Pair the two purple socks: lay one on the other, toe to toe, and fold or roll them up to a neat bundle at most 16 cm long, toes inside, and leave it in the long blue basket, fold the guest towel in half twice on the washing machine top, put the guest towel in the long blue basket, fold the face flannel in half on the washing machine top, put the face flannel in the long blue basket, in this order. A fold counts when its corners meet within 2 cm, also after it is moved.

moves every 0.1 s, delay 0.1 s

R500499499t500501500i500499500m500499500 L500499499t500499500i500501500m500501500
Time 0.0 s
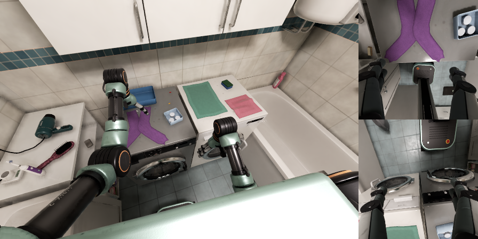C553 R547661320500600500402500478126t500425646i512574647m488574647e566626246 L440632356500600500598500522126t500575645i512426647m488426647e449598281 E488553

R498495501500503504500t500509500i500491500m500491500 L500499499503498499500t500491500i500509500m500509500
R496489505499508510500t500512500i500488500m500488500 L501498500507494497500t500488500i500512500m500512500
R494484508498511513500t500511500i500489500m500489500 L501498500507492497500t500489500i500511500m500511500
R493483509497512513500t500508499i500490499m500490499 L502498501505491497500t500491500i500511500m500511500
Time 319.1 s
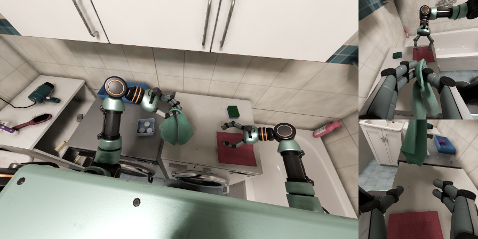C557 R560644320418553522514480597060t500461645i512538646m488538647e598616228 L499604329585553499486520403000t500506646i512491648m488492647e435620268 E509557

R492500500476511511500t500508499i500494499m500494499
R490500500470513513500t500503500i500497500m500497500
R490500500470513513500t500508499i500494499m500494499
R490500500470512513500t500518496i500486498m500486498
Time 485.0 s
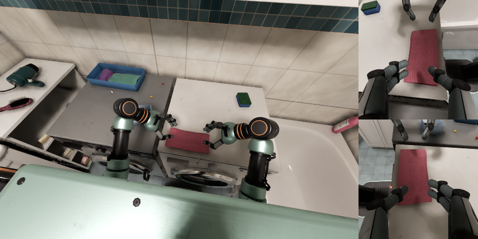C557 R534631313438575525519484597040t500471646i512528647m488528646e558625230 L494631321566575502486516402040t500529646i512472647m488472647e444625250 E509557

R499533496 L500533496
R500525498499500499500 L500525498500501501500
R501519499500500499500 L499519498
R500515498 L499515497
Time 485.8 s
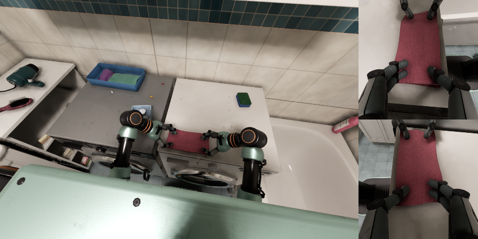C557 R534648309440577521517486598038t500473645i512528647m488529646e555624221 L493648316564577500483514403039t500527645i512472647m488470647e444625241 E509557

R496502476t500496500 L496502477t500503501m500503500
R496500478t500495501m500498500 L496499478
R498489486499499503500 L497488486498501499500t500504501m500504499
R499477493500499505500t500494501i500502500m500499500 L498477493498501496500t500505500i500498499m500502499
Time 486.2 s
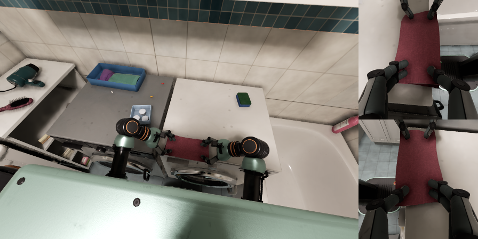C557 R532648300440577522517486598040t500472645i512528647m488529646e552623212 L491648308564577500483514403039t500528645i512472647m488470647e443624232 E509557

R498472490505499506500t500498500m500501500 L498472490502501494500t500503500m500499499
R496475480510498507500 L496475479507502492500t500501500i500498500m500498500
R494484470513497506500t500501500 L495484469511502491500i500499500m500498500
R493491465516497506500t500501500m500501500 L495492465513503491500t500499500
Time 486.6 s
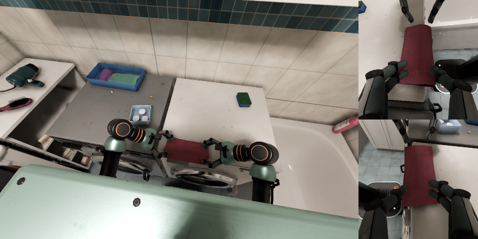C557 R531638294433570525517481597044t500468646i512529647m488529646e559622204 L490638302570572501482519403044t500532646i512470646m488472646e433622227 E509557

R493497467517496506500 L496497467514503490500
R494500472517496505500 L496499472514503491500
R496503478517498502500 L497503478515502493500
R497507484516500498500 L498507484516501495500
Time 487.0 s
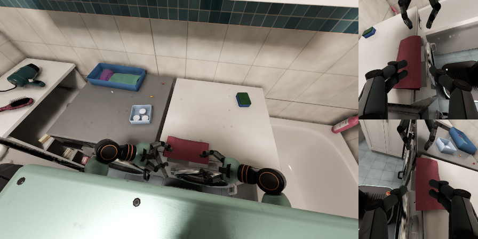C557 R528636282426557537514459590044t500468646i512530647m488530646e569611182 L489636289579560511482540410044t500531646i512470646m488471646e413610210 E509557

R498511491515500496500 L499511490516500497500
R499514496515500496500 L499514496516500498500
R500516500516501496500 L500516500516499499500
R500518501516501495500 L501517501516499499500
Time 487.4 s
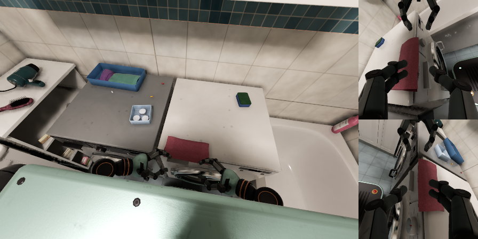C557 R527640278428550549511439579044t500468646i512530647m488530646e566602171 L488640285582552524484561422044t500531646i512470646m488471646e412601197 E509557

R500518501515501495500 L501518501516500498500
R500517501515500496500 L500518501516500498500
R500517501515500496500 L500517502516499498500
R501517502515500496500 L500517501515500499500
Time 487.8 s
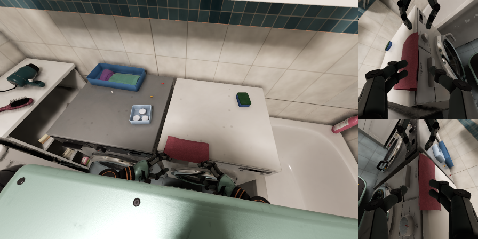C557 R527647278432541560508422562044t500468646i512530647m488530646e560599168 L488647285583543536487578439044t500531646i512470646m488471646e419599191 E509557

R501518502515500496500 L501518501515500499500
R501517501515500496500 L501517502515500498500
R500510501509501497500 L500510502510500499500
hold
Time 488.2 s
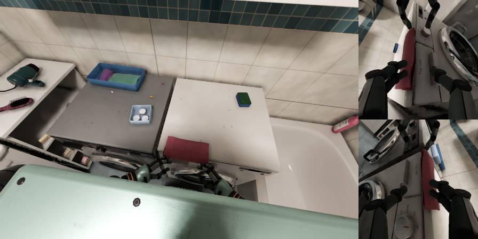C557 R528654279434531568504410544044t500468646i512530647m488530646e558600169 L488654286584531545489590457044t500531646i512470646m488471646e424601190 E509557

L500500500
hold
hold
hold
R501501501 L500500501
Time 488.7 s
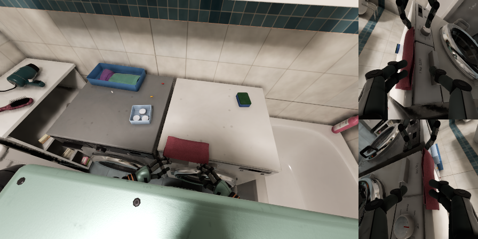C557 R527655279435530570503409541044t500468646i512530647m488530646e557600169 L488655286584530546489591460044t500531646i512470646m488471646e425601191 E509557

hold
hold
R500500501 L501500501
hold
hold
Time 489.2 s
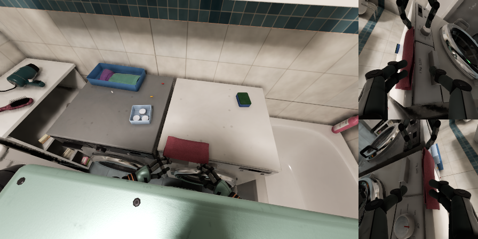C557 R528656279435530570503409541044t500468646i512530647m488530646e557600170 L488656286584530546489591460044t500531646i512470646m488471646e425601191 E509557

R501499509501503499500 L502499509500497501500
R503499518501507498500 L503499518501494502500
R504500523500509498500 L504499523501493502500
R503500523500509497500 L505500523501493501500
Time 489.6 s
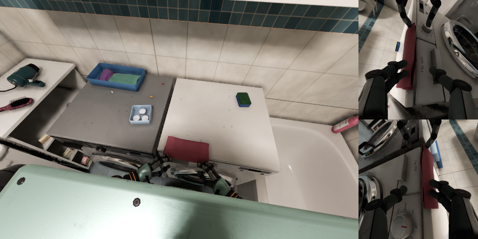C557 R528656283439530573504409540044t500468646i512530647m488530646e554601171 L489655290581531550489591461044t500531646i512470646m488471646e428603191 E509557

R503500522500508497500 L505500522501492501500
R503499520500508498500t500505500i500496500m500496500 L504500519501493501500t500495500i500504500m500503501
R502499512501505499500i500495500 L503499512501496501500i500505500m500504501
R501499503t500505500 L501498504t500495500
